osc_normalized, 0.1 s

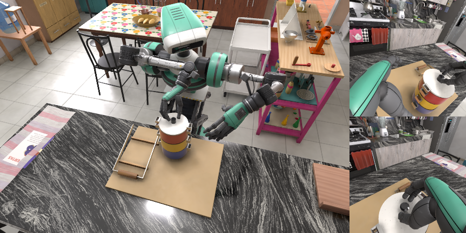R 511 109 245, 50 28 -82, 60 -80 9, 31, tips 15 23 125, 24 68 126, 6 69 125, -10 42 58, -22 41 52. L 503 280 282, -14 -73 -67, -98 19 0, 96, tips 15 37 106, 21 -130 107, 4 -130 108, -13 -131 105, -31 -125 83. Base. Camera 1111 368 922, -64 -27 -72, -36 93 -3

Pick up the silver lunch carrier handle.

[0.000, 0.000, 0.059, 0.000, 0.000, 0.000, 0.13, 0.000, 0.000, 0.000, 0.000, 0.000, 0.000, 0.000, 0.000, 0.000, 0.000, -0.002, 0.012, 0.000, 0.000, 0.000, 0.000, 0.000, 0.000, 0.000, 0.000, 0.000, -1.00, 0.000, 0.000, 0.000, 0.000, 0.000, 0.000, 0.000, 0.000, 0.000, 0.000, 0.000, 0.000, 0.000, 0.000, 0.000, 0.000, 0.000, 0.000]
